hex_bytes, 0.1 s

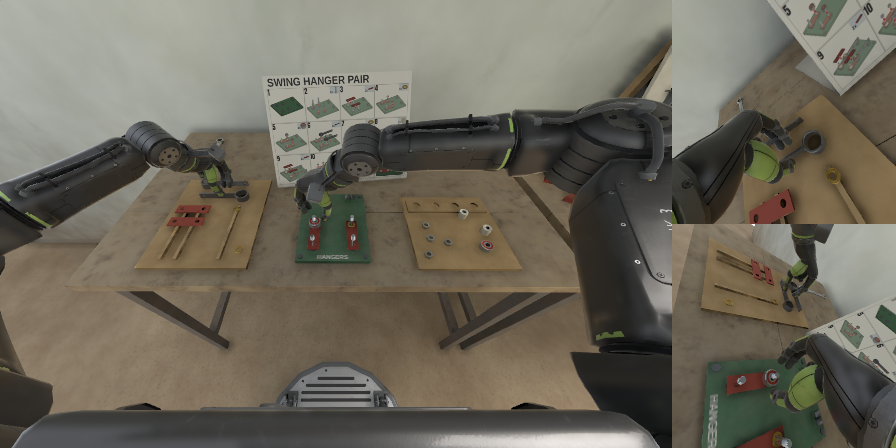R -50 397 371, 1 100 0, -81 1 58, 39, tips 15 20 125, 24 74 126, 6 74 125, -10 41 64, -21 39 58. L -318 421 486, 0 100 0, -4 0 -100, 20, tips 15 -29 124, 23 -64 125, 6 -64 125, -10 -40 66, -22 -39 60. Base. Head 0 50. Camera 462, 0 77 64, 100 0 0

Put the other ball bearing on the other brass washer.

7927187D28017F77C79508008008008008008008008008008017F880D800800800800800800800800800CB8800800800800800800800800800800800800800800800800800800800800
